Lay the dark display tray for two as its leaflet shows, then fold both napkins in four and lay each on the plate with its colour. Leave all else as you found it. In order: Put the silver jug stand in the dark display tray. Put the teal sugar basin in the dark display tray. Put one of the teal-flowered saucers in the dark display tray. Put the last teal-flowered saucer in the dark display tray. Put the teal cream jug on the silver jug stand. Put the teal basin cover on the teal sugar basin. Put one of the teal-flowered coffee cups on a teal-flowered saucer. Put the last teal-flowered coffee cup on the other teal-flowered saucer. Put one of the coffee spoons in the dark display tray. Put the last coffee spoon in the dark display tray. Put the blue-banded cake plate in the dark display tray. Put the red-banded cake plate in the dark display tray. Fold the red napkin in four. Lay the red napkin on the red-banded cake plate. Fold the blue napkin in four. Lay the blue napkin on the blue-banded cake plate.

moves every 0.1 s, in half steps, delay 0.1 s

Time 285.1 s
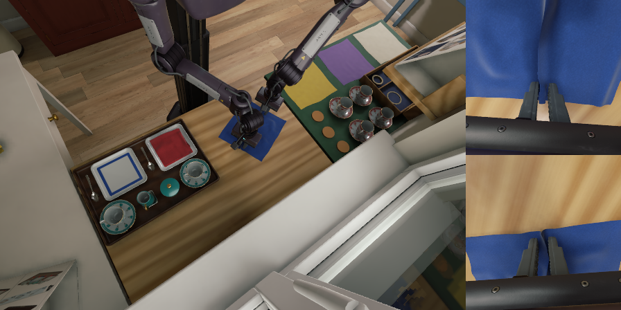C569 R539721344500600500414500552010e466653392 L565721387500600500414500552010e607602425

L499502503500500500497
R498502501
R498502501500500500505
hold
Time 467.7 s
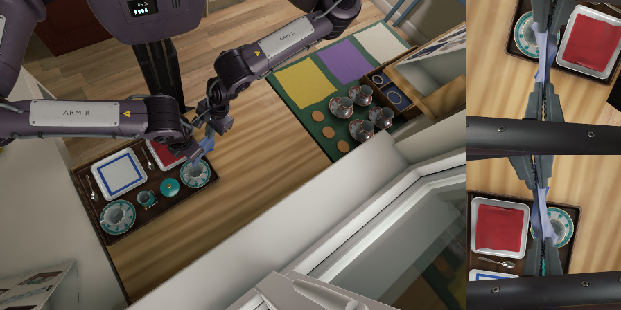C569 R484672312513598514572500430003e409589295 L498672327486598486428500570003e573587376

B505439460
B505443461
B504448464
B504452468
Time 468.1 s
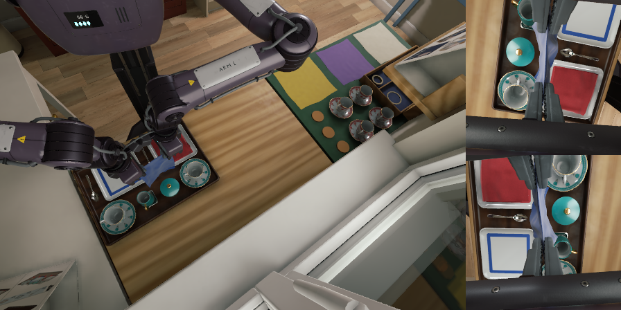C569 R449672296515598512563500422003e371589289 L464672309485598488437500578003e545587348

B504459473
B503466477
B503474482
B502483488
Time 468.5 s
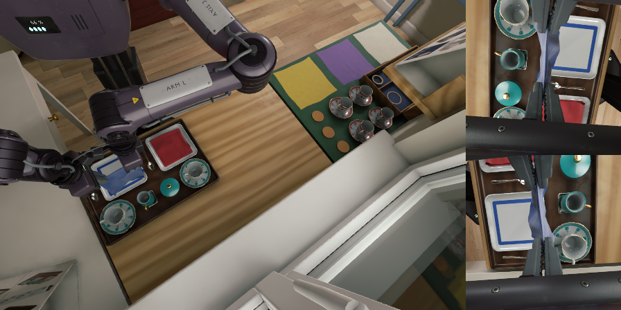C569 R425672288516598511556500417003e345589287 L441672300484598489444500583003e523586332

B501492494
L507498503500500500500
L505498504
hold
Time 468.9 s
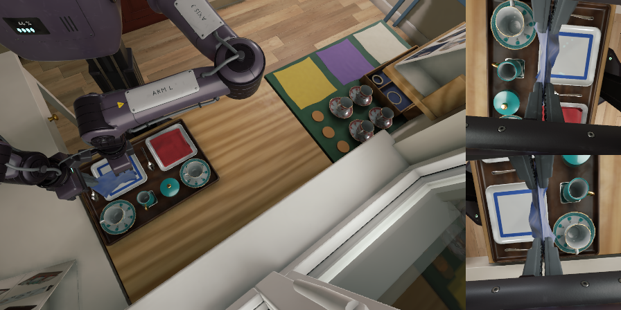C569 R421672287516598510555500417003e338589287 L438672298484598490445500584003e517586327

hold
hold
hold
hold
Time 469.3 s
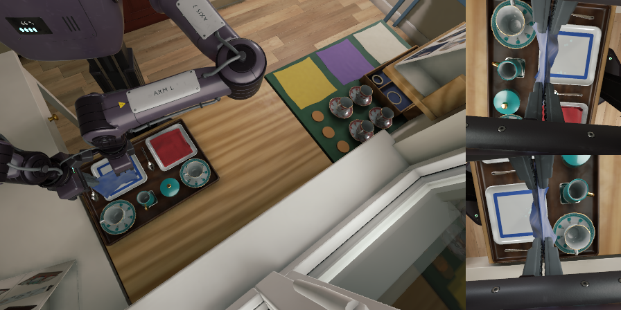C569 R421672287516598510555500417003e338589287 L438672298484598490445500584003e517586327

hold
R501500502 L501500502
R500506500 L500506500
R500514500 L500514500
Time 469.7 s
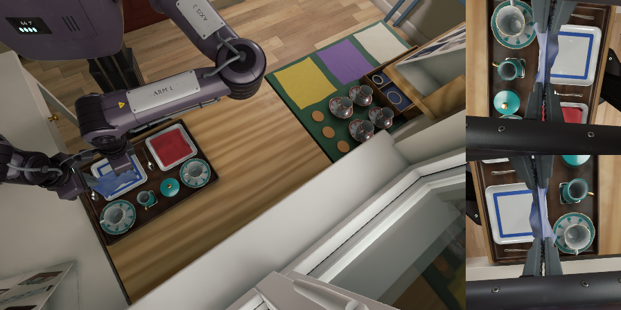C569 R421672287516598510555500417003e338589287 L438672298484598490445500584003e517586327

R499524498 L499524498
R499532498 L500532496
R501536497 L500536496
R500536496 L501536497
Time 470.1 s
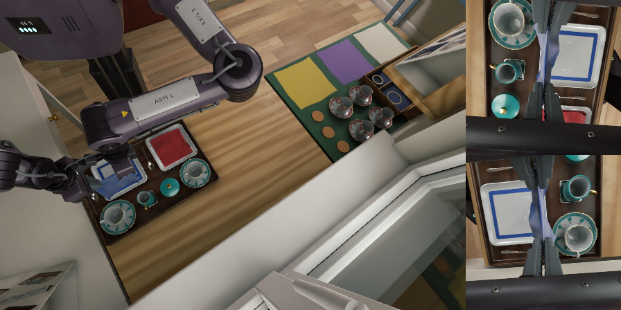C569 R421678286516598511555500417003e339592287 L438678297484598490445500584003e516589327

R500536496 L501534497
R501534497 L501534497
R498532501 L497532499
R494528506497502499500 L494528506497500499500
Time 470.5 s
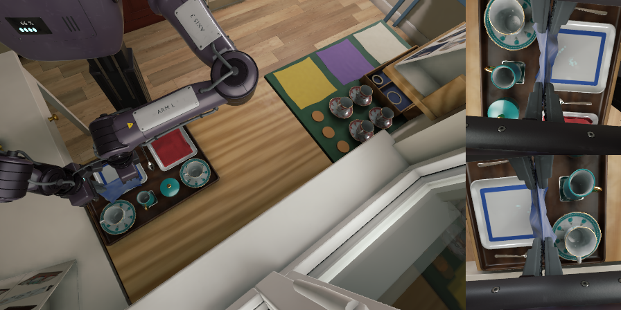C569 R421686285516598511555500417003e340595288 L438686296484598490445500584003e515593327

R490522513493500497500 L490522513493500497500
R486518523492500495500 L486518523492500495500
R482516525492500495500 L485516526492500495500e485508491
R484516524492500495500 L483516527492500495500
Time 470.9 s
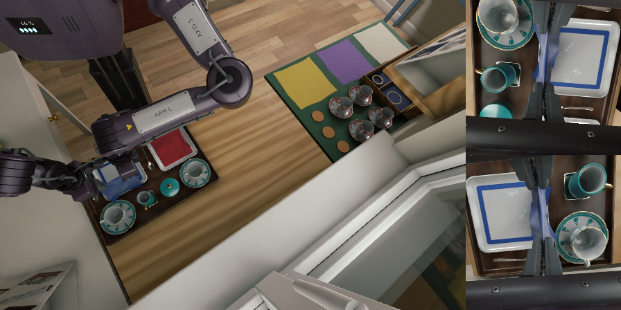C569 R419691288518598506555495416003e337598289 L436691299486598486445504583003e513597327

R485516526492500495500 L484516524492500495500
R486516523491500494500 L486516523492500495500
R486518520491500494500 L488516522491500494500
R488518519491500494500 L488516519489500493500
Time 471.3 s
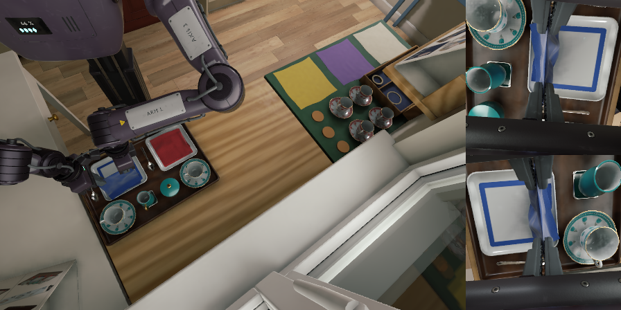C569 R415695293522598501555488417003e331601292 L432695304490598480445511583003e509600325

R488516519490500492500e478504514 L489518521489500493500
R488518519489500493500 L490518518490500495500
R490518518489500493500 L490518518491500494500
R490518518490500495500 L490518518490500492500
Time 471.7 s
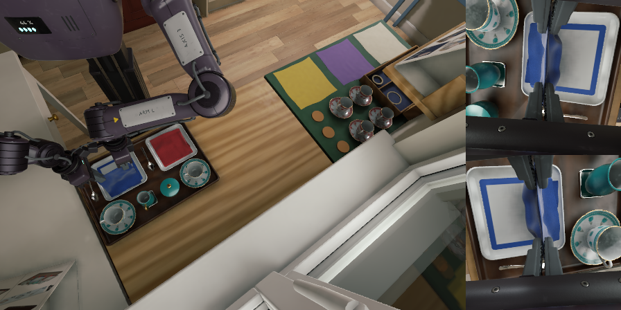C569 R413699297527596493554479418003e326602295 L430699308495596473446520582003e505604323

R490518518490500495500 L490518518489500493500
R490518518490500492500 L490518518489500493500
R490518518490500492500 L490518518490500495500
R489518516489500493500 L490518518490500495500
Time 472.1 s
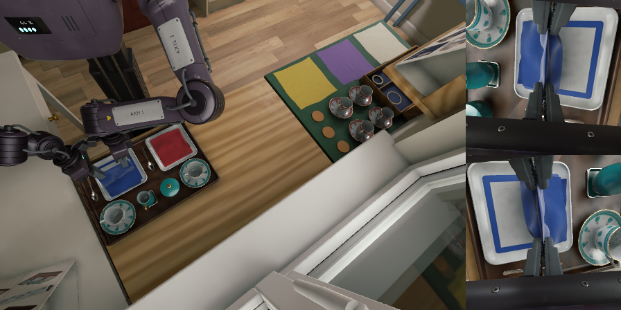C569 R411703300532594486552470420003e320605299 L427704311500594465447530580003e498609322

R492518517489500493500 L492518517489500493500
R491520520489500493500 L490518518489500493500
R490518518490500492500 L491518520491502494500
R490518518491500494500 L493518519491500494500
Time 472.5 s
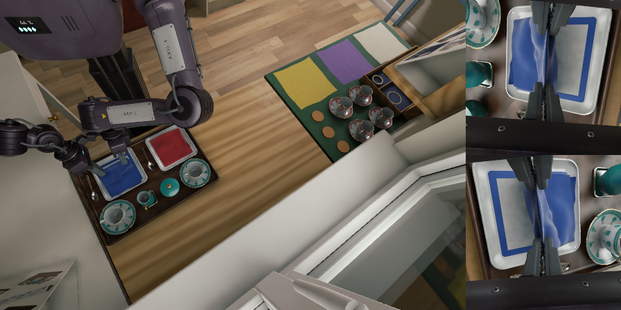C569 R408708304537591479551461423003e316607303 L425708315504591458449538577003e492615323

R492518517489500493500 L490518518489500493500e465528508
R490520518489500493500 L490518518489500493500e464530510
R490518518489500493500 L490516518489500493500e469532514
R492516517490500495500 L491516520490500495500e474532518
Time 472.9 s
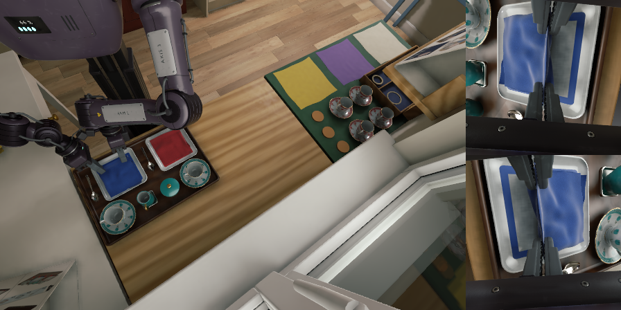C569 R406712307541587472549453426003e313609307 L423712318509587451452547574003e484622325

R493514516491500494500e494520518 L492516517491500494500e481530519
R496512512492500495500e492520521 L496512512492500495500e488524519
R495506508 L498506508e495512510
hold
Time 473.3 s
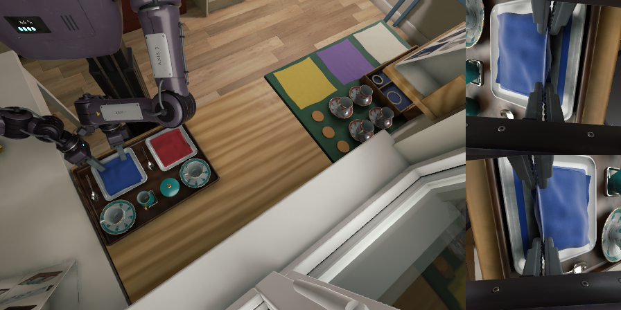C569 R404715310544583467547447429003e312613311 L421715321512583446454553571003e480629330

R501500502
hold
hold
hold
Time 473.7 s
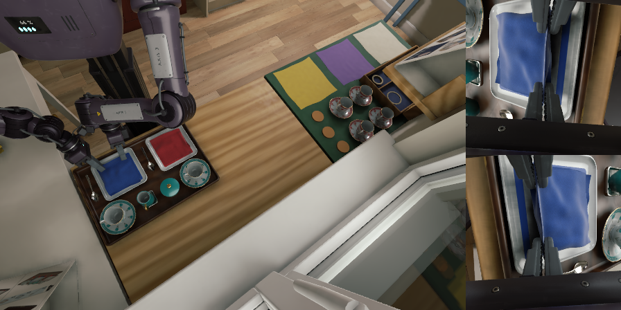C569 R404716310544583467547447429003e312614311 L421715321512583446454553571003e480629330

R502498503
R503498505 L502498503
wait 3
R499498503500500500504 L500500504500500500510
R499498506500500500507 L499498506500500500508
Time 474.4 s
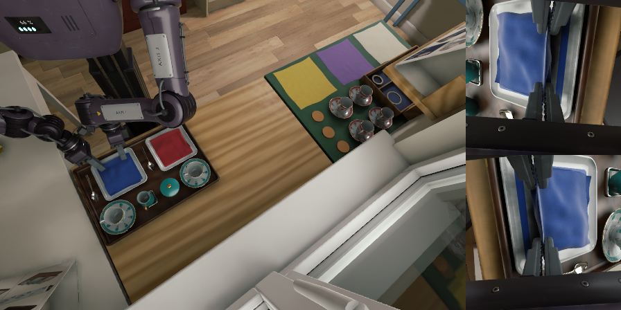C569 R404715310544583467547447429003e312614311 L421715321512583446454553571003e480629330

R499498506 L499498506e505506509
R499498506500500500513 L499498506500500500509e505506509
R499498506 L500498507e500504504
R499498506 L499498506e499502503
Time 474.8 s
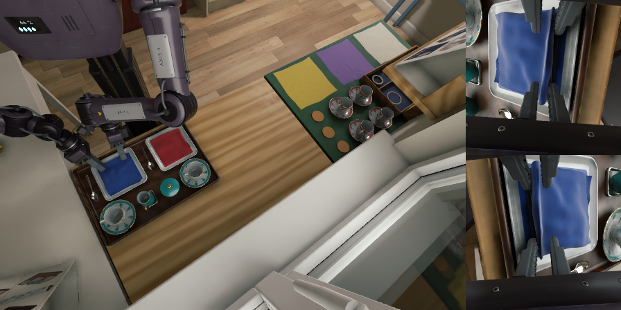C569 R404715311545583467547447429016e312614311 L421715322512584446454553571013e481631332

Le498500501
hold
hold
hold
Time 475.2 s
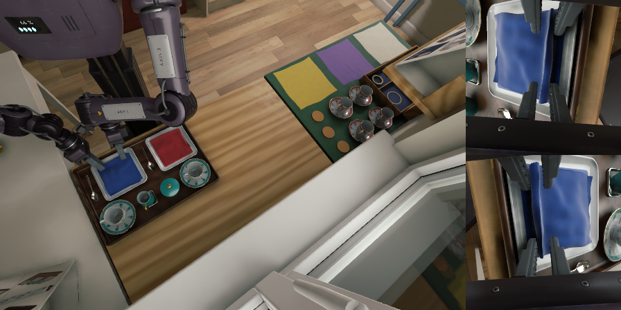C569 R403715311545583468547447429016e311614311 L420715322512584446454553571015e481632332

hold
R499492506 L500490507
R496484509500500500503e487494510 L497484511501500502503
R495480510501500502500e484492512 L494480513e522518529
R494478513 L496478512501500502504
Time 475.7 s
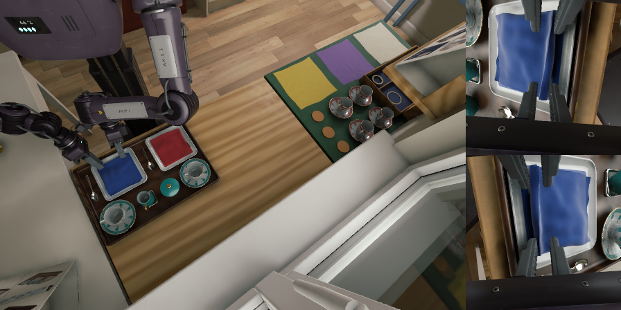C569 R403713312544584468547448429016e310613312 L420713324512584447453552572015e482633334

R495478510501500502500 L498478513503500501500
R495478508504500502505 L498476508501500502509
R496474505507500503500 L501474509505500504500e529516536
R496468500509500506508 L502466508509500506507e539514544
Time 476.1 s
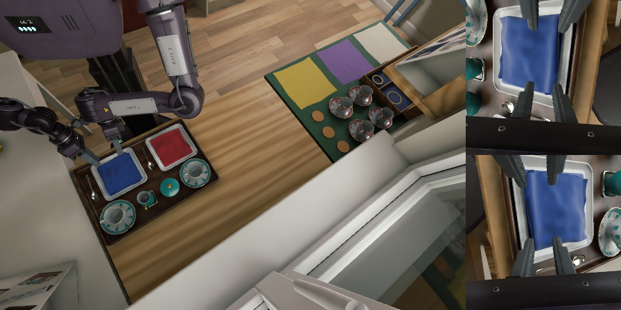C569 R401708314543585470548450428024e307610314 L419708326511585449453550573024e487638343

R499460498511500507500 L510460505511500507500e543516558
R500454493512500509507 L514454503512500509507e543518574
R501454490515500509500 L519452500513500510500e534520590
R504454483516500511506 L523452495513500510506e518524606
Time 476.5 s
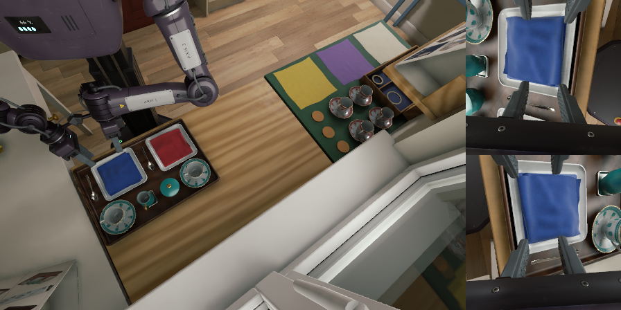C569 R401699312538589477550459424039e304604313 L421699326505590457450539577038e496642356

R507454477516500511500 L526454489512500509500e498526623
R511456472515500512506 L527454483512500509507e465526639
R513458471515500512500 L530454479512500509500e424522643
R513458471515500509500 L531456481512500509500e380514633
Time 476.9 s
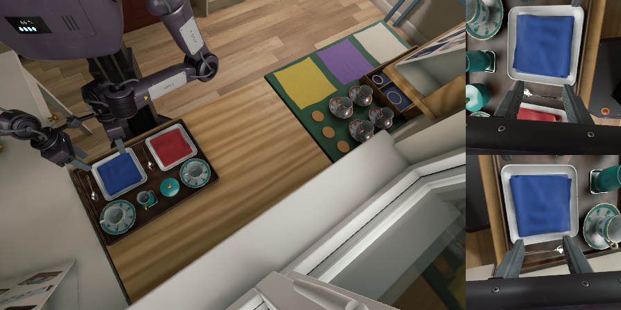C569 R402690307531594487553472420051e308600307 L427689323498595468448527581051e494648384

R507472481511500507500 L524472490509500506500e415502583
R502488496 L511490498503498501500e490496525
R503498501 Le536496497
Le541494494
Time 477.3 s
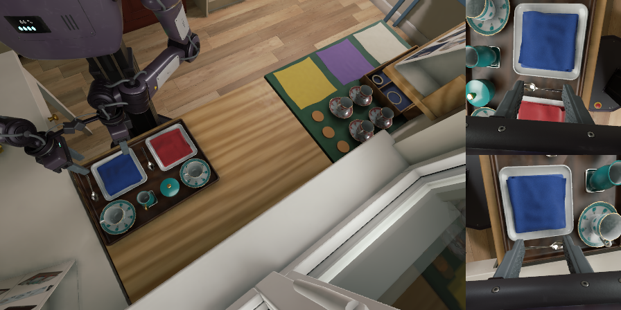C569 R403685304527596494554479418051e313597301 L431685321495596473447520582051e479649404

L500498500498500501500e537492496
L499498503e535492495
R499498503500500500506 L498498504500500500506e528492497
R503486493505500504500 L507484496505500504500e468500524
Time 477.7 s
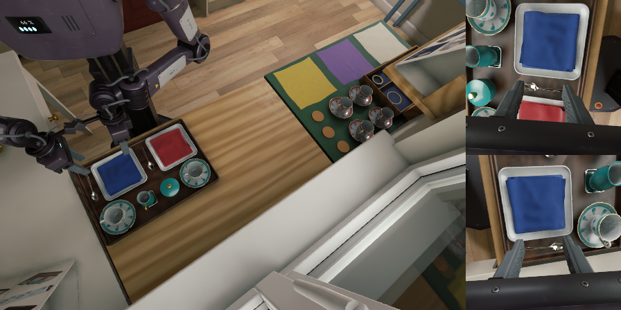C569 R404685303527596494554479418051e313597301 L431685321495596473447520582051e487648403

R509468480510500508500 L521466485510500508500e385506554
R509468480509500506500 L521472492509500506500e394502542
L512490500504500502500e465498512
Le511500498
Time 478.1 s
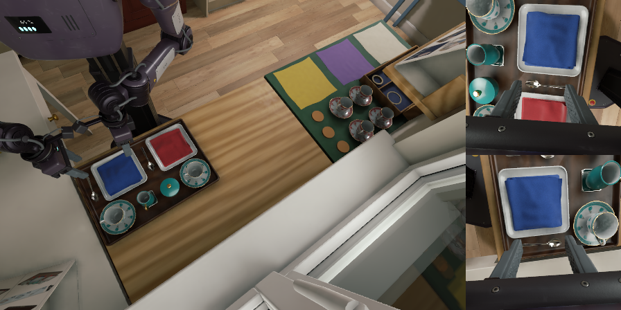C569 R405680300524597499554486417057e317594298 L434680319491597478446514583057e472648410

R504496500501500502503 L504494500500500500500e507502496
R506486494505500504500 L510486496504500502500e474502500
R505484490 L511484495505500504500
R501492494503500501500 L506492499504500502503
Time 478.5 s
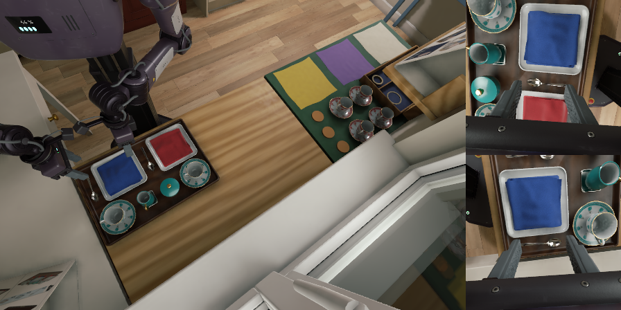C569 R406678299522598501555488417060e319594296 L435678318490597480446511583057e471648411

hold
hold
R502498503
hold
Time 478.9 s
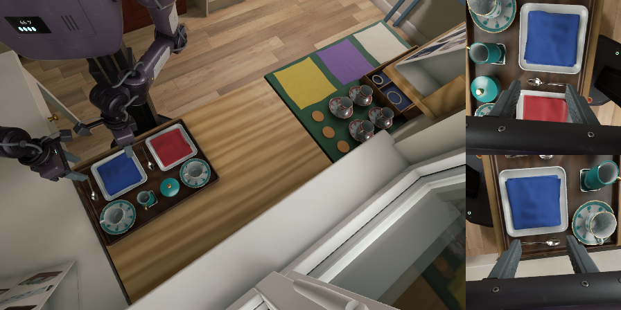C569 R406678298522598502555489417060e319593296 L436678318489598481446510584060e467648411

hold
hold
L505508509502500499494
L511518514502500499482
L518534522504498500500
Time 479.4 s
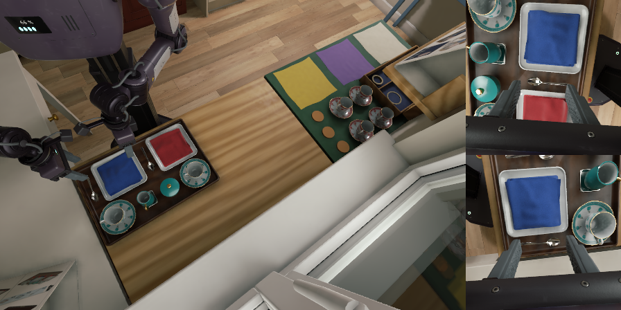C569 R406678298522598502555489417060e319593296 L436678318490598482446510584060e467647411

L524546528508498498469
L526550531508500498500
L528552530508500498464
L529554532508500498500
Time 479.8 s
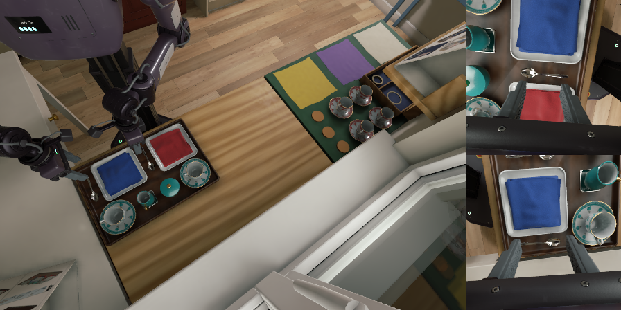C569 R406678298522598502555489417060e319593296 L441688323491599486446507584038e469645417

L529552532508500498483
L529550532510500496500
L526550531508500498495
L521544527505500497500
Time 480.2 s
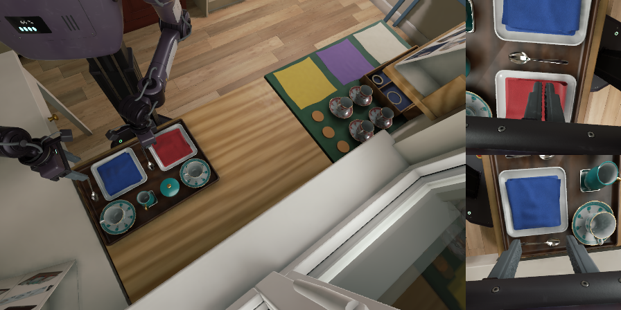C569 R406678298522598502555489417060e319593296 L447699330493600493446502584004e470642421

L514540522503500498500
L507536519
L503534520
L500526519
